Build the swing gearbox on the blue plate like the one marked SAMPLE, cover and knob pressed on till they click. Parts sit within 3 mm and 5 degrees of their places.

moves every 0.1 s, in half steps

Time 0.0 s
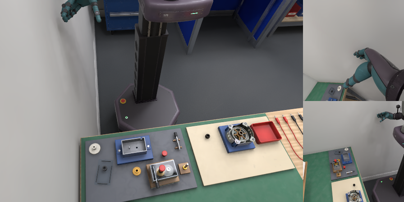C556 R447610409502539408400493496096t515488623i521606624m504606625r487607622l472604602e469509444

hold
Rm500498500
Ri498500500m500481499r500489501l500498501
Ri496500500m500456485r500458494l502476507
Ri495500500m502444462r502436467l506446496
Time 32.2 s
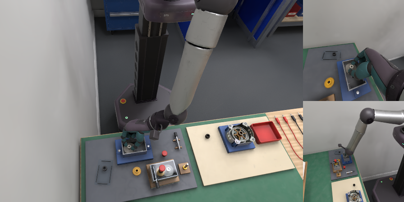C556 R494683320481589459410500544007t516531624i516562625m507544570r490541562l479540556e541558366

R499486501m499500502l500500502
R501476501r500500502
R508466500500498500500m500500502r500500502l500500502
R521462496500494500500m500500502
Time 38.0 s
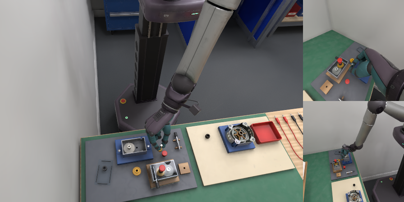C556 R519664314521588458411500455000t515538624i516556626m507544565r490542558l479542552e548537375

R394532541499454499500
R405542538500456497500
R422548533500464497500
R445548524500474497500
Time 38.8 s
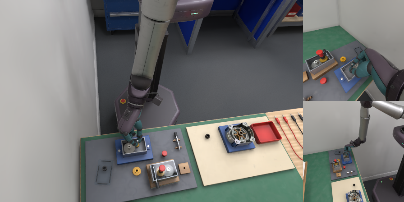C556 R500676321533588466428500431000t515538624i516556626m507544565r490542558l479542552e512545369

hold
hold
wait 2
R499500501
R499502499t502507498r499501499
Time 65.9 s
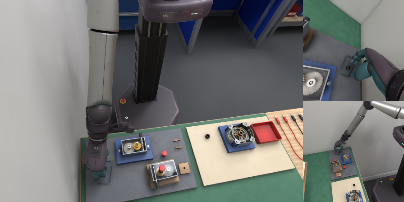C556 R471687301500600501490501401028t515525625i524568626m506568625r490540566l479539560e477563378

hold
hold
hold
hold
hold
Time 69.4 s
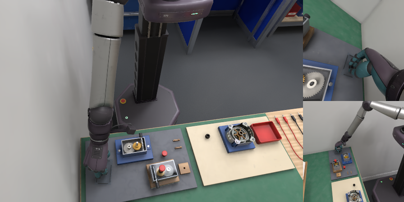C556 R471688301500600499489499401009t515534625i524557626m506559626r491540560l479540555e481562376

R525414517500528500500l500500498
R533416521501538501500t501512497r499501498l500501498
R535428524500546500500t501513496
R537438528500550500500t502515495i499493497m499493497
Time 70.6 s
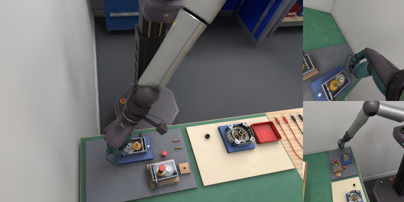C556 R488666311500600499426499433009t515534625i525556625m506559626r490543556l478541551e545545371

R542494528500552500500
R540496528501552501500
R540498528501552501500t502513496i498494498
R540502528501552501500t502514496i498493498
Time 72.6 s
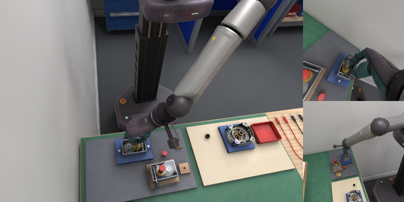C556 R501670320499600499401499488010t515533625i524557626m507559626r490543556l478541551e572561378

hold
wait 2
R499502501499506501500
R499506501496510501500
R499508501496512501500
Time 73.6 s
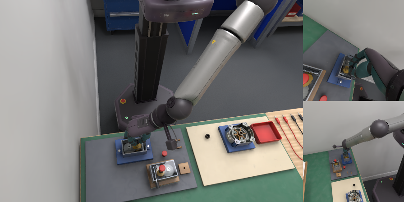C556 R501672320499600498400498494010t515533625i524557626m507559626r490543556l478541551e573563378

R499506501
R499508501
R499508501
R499510501
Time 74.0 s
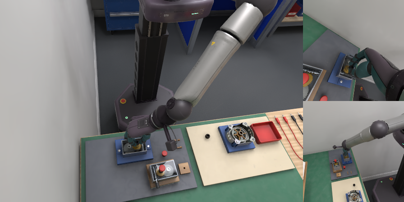C556 R501673320499600498400498494010t515533625i524557626m507559626r490543556l478541551e572565378

R497512503
R497512503
R497514503
R499514501
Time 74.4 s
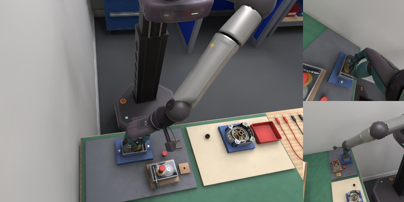C556 R501675320499600498400498494010t515533625i524557626m507559626r490543556l478541551e572566377

R499514501
R497514500
R497512500
hold
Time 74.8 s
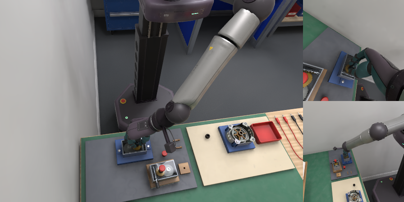C556 R501677320499600498400498494010t515533625i524557626m507559626r490543556l478541551e572568377

hold
R499498501m499493497r500500501
Rt502512497
Rr500501500
hold
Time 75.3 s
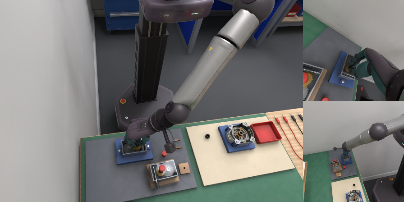C556 R501677320499600498400499494009t515533625i524556626m506558626r490543557l478541551e572568377

hold
R497500503
hold
R497504503t501513497
R497508503t501514496
R497512503m500493497
R497514503t501515495i498493497m500492496
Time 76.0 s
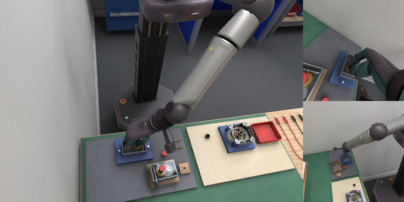C556 R501678320499600497400499494009t515533625i524556626m506558626r490544556l478541551e572568377

R497518503t501516495i498492497
R497522503t502518495i498492497m500491496
R499524504
R499528504t502519494m499493497
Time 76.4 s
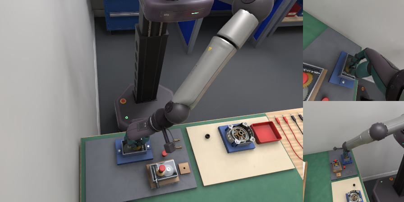C556 R501678320499600497400499494009t515533625i524556625m507558625r490544556l478541551e571568377

R497500500500500500500m499493497
R499500501
hold
hold
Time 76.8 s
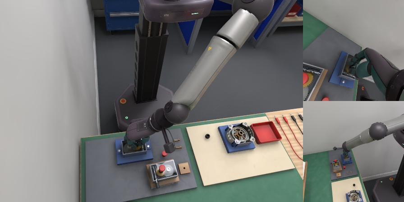C556 R501678320500600497400499493009t514533625i524556625m506558625r490544556l478541551e571568377

hold
hold
R499502504501502501500
R499506504
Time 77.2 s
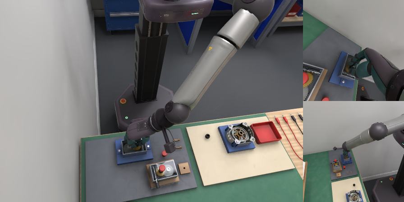C556 R501678320499600497400499494009t515533625i524556626m506559625r490544556l478541551e572568377

R499510504
R499514504
R499518504
R497520503
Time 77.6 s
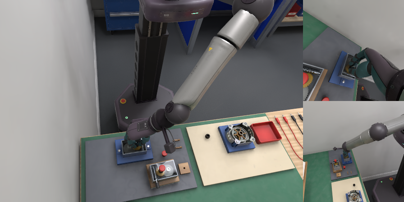C556 R501678320499600497400499494009t515534625i524556626m506559625r490544556l478541551e572569377

R497524503
R497528503
R499532504
R499536504
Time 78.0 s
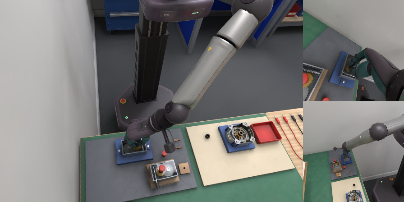C556 R501678320499600497400499494009t515534625i524556625m506559625r490544556l478541551e571569376

R497500500500500500500
hold
hold
hold
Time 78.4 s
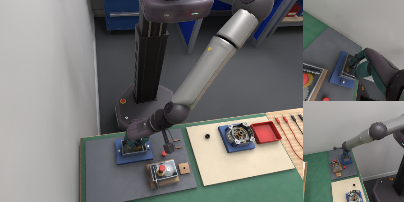C556 R501678320500600497400500494009t514533625i524556625m506559625r490544556l478541551e571568376

hold
R497502500
R497504500
R497508500
R497512500
R497514500
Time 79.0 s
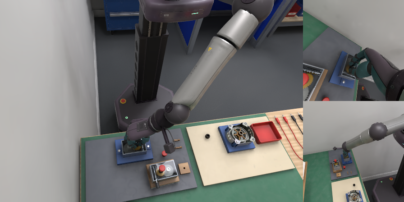C556 R501678320499600497400499494009t514533625i524555625m506559625r490544556l478541551e571568377

R497518500
R497522500
R497526500
R499530501
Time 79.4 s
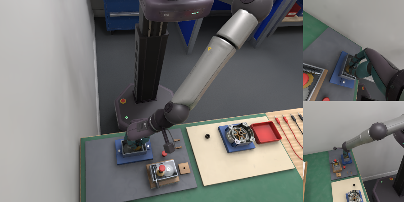C556 R501678319500600496400500494008t514533625i523555625m506558625r490544556l478541551e571568376

R499534501
R499538501
R499502499500500500500
R497502500501500501500
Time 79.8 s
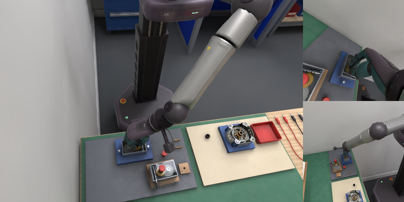C556 R501678319501600496400500494008t514533625i523555625m506558625r490544556l478541551e570568376

hold
hold
hold
hold
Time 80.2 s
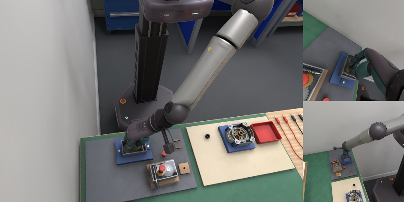C556 R501678319500600497400500494009t514533625i523555625m506558625r490544556l478541551e571568376

R499502501t502516495i499495498m500494497
R499500501t501506498i500498499m500498499
Rt500499500i500501500m500501500
R496500501501500501500t500497500i500503500m500503500
R494500503t500495500i500505500m500505500
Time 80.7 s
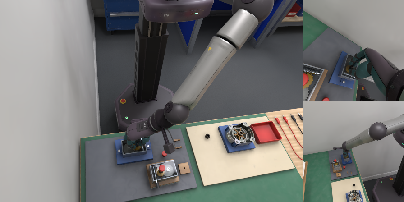C556 R501678319500600497400499494012t514531625i524557625m506560625r490544556l478541551e571568377

R493500504504500501500t501488499i500515500m500514500r500499502l501498502
R493500504t501488499i500513500m500510500r500497504l500498505
R493500504506500500500t501489499r500499504l501498505
Rt501496500r500498506l500499503
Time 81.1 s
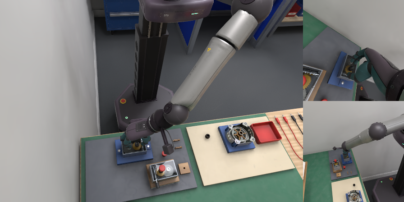C556 R500678320499600499400499494037t515519624i524571625m506571625r490542560l479539556e571568376

R496500504t500502500l500500502
Rt500504500r500499504l500500502
hold
Rt500503500r500500502l501500502
hold
Rl500500502
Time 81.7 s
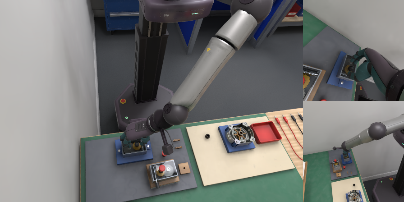C556 R499678320499600500400499494034t515522624i524571625m506571625r490540566l479539559e570568376

R499504501l500500501
R499508501
R499510501
R499514501
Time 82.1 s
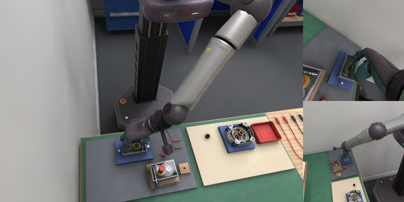C556 R499678320499600500400499494033t515523624i524571625m506571625r490540566l479539560e570568376

R499518501
R497522503
R497524503t501501501
R499528504
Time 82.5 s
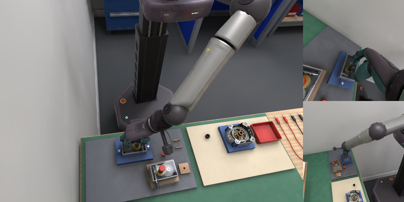C556 R499678320499600500400499494033t514523624i524571625m506571625r490540566l479539560e570569376

R499532504t502507500i500498500m500498500r500500499l500500499
R499500501500500500500t502512498i499495499m500495499r500500497l501500497
R499500501501500501500t503514497i499494499m500494498
Ri499493499r500500497
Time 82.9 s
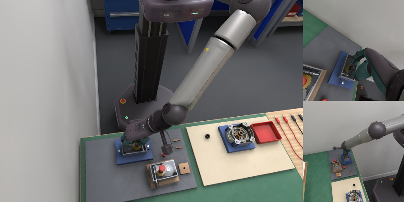C556 R500678320500600500400500494024t514528623i523568625m506566624r490540564l479539557e569568375

R497500503t502510497i500494499m500496499r500500497l501500497
Rt502510498
Ri500497500m500497500r500500497
R494500506t500494501i501505501m501505502r499501504l500500504
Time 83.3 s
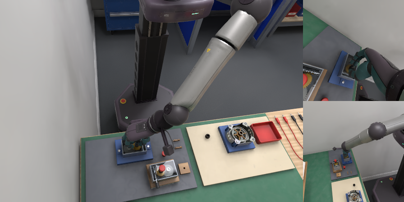C556 R500678320500600500400500494017t515531623i523563624m506563623r491540561l480539554e570568376

R494500506t500492501
R496500507t500491502
R501500507i500502501r500500502
R504500507t499495501l500500501
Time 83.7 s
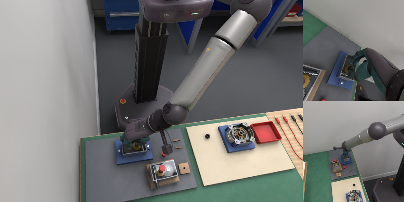C556 R499678320500600500400500494029t516524625i524569625m507569625r490541566l479539559e570568376

hold
hold
hold
Rt499504500i500494499m500495500
Rt499505500i500494500
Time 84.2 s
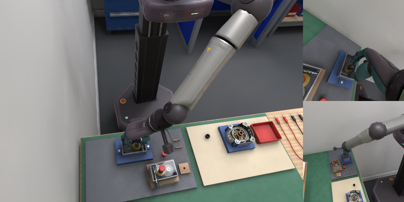C556 R500678321500600500400500494030t516523624i524569626m507569625r490540566l479539559e571568376

Rt499505500i500494500
Rt500506500i500495500m500495500
Rt500506500i500494500m500495501
Rt500507499i500494500m500495500
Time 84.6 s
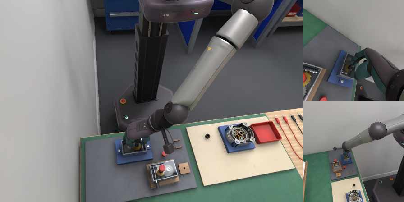C556 R500678321500600500400500494019t515526625i524560626m507561625r490540566l479539559e571568376

Rt500508499i500495500m500495500
Rt500508499i500499499m500494499
Rt500502500m500495500
Rm500495500
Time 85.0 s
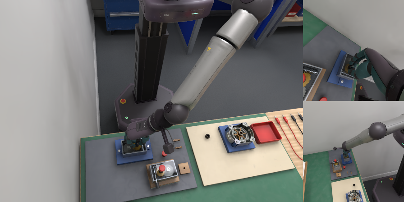C556 R500678321500600500400500494012t515530625i524558625m507556626r490540566l479539559e571568376

Rt500507498i499495499m499498499
Rt500513496i499493498m499497497r500500497l500500498
Rt501518495i498491498m499494496l501500497
Rt501517495r500500497
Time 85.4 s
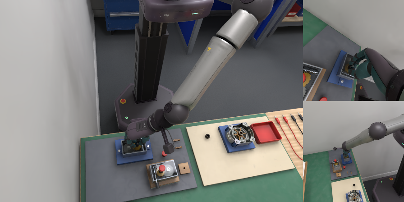C556 R500678321500600500400500494009t515531625i524557625m506554624r490540564l479539558e571568376

Rm500495498r500500497l501501497
Ri498491497r500500497
Rm500496498l500500498
Rr500500497l500500498
hold
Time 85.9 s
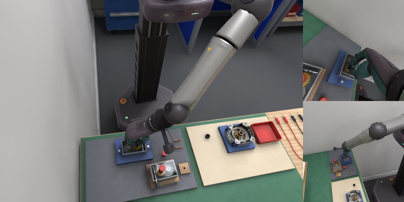C556 R500678321500600500400500494009t515531625i524557626m506554624r490540560l479540554e571568376

Rr500501497l500501498
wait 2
R497498503m500497498r500501498l500501499
R497494503
hold
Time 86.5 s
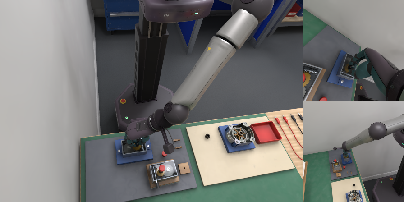C556 R500678321500600500400500494009t515532625i524557626m507554624r490542557l478541552e571568376

Ri498490496m499497499r499501499l500501499
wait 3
R497496503t501508498i499495498m500499500
R497494503t500501500i500501500m500501500
Rt500498500i500502500m500503500
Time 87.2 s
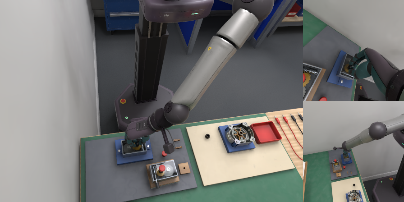C556 R500677321499600500400499494008t514532625i524557626m506553624r489542556l478542551e571567376

Rt500496500i500504500m500505500
Rt500492500i500510500m500512501r500499502l500499502
Rt501494500i500509500r500498506l500499503
Rt501499500i500506500m500508501r500499505l501498506
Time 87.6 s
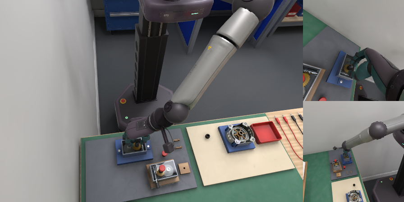C556 R500677321499600500400499494024t514525625i524565626m506563625r490541558l478541552e571567376

Rr500499503l501499503
R499498501r500500502l501498504
R499486501m501501500r500500502l501499503
R497472503t500498500i500502500m501504500l501499503
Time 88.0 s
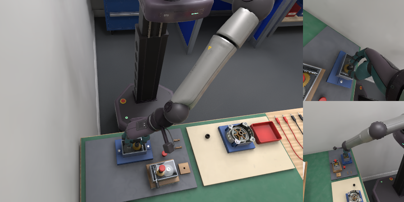C556 R500677321499600500400499494025t515526625i524567626m506566625r490541562l478539557e571567376

R500460503r500500502
R504456501500498500500r500500502l500500501
R527462496500490500500r500500502l500500501
R551476492500480500500r500500502
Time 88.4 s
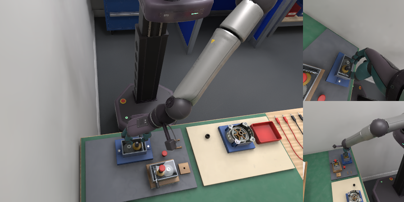C556 R501671321499600500400499493030t515525625i524569626m507570625r490541565l479539559e572562378

R585494486500468500500
R609514482500460500500
R616534480500458500500
R612552482500460500500
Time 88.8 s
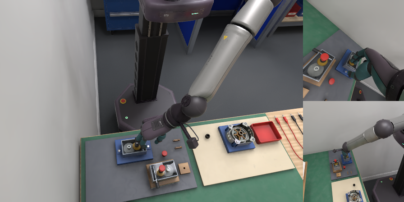C556 R516671318499600500403499475030t515525625i524569626m507570625r490541566l479539560e579561383

R588564486500468500500
R562566489500476500500
R535560496
R516548499
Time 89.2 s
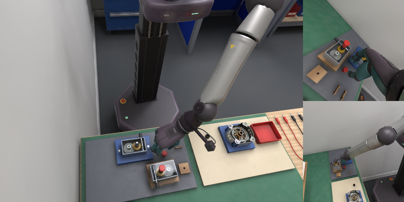C556 R527681316499600500408499460030t515525625i524569626m507570625r490541566l479539560e583569386

R506532500
R500520500
hold
hold
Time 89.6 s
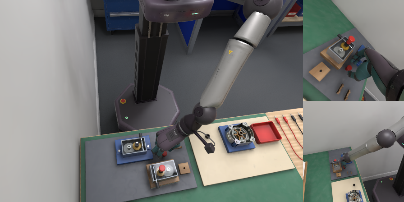C556 R528685316499600500409499460030t515525625i524569626m507570625r490541566l479539560e583572386

hold
hold
R499506501
R499514501
R499520501500498497500
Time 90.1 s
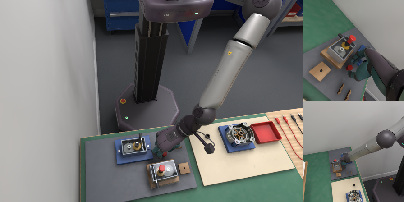C556 R528687316499600500409499460030t515525625i524569626m507570625r490541566l479539560e583573385

R497520503t500506500i500494500m500495500
R496514501
R496510501500500500500t500506500i500494500m500495500
Rt500505500i500494500m500495500
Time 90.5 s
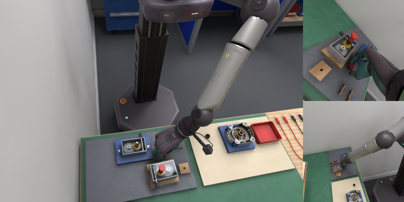C556 R528689316500600500409500459020t515530625i524564626m507565625r490541566l479539560e583575385

R499502501t500505500i500494500m500495500
Rt500500499i500498500m500495500
Rt500500499m500494500
Rt501507498i499495498m499499499
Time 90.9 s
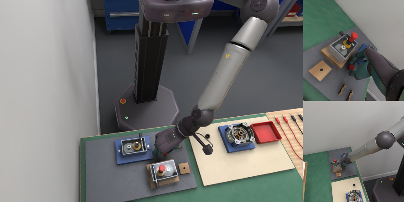C556 R528689316500600500409500459016t515529625i524561626m507560626r490541566l479539560e583575385

Rt501514497i499493498m499498498r500500498l500500498
Rt501516496i499493498m499498498r500500497l501500497
Rm500496498
Rt502513497i498492498m500495498r500500497l501501497
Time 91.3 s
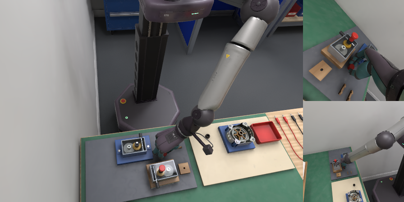C556 R528689316500600500409500459014t514532624i525561626m506561625r490540563l479539557e583575385

Ri498491497r500500497
R499496501l501500498
R497488503t503514496r500501497l500500498
R494474503l500500498
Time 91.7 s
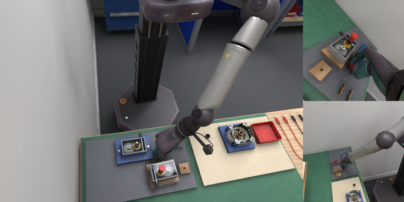C556 R528689316500600500409500459014t514532625i524560626m506560625r490541560l479540555e583575385

R486452503500494500500r500501497l500500498
R472432506500486500500t503515496m500495498r500501497l500501498
R452418508497476500500i498491497
R432416514497466500500r500501498
